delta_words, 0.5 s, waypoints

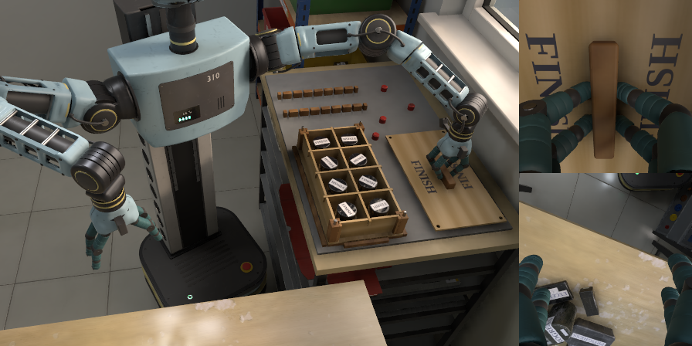R -261 774 535, 0 100 0, 85 0 53, 112, tips 19 -66 131, 19 66 131, -19 66 131, -19 -66 131. L 548 934 910, 0 100 0, 99 0 16, 16, tips 18 14 130, 19 -17 130, -19 -17 131, -19 15 130. Base. Camera 980, 1 72 69, 100 -2 0

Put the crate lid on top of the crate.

R right 0 tipaway 0 L left 11 up 63 near 2 tipaway 0 close 16t500473484i500541471m500541471r500461471 B500500500
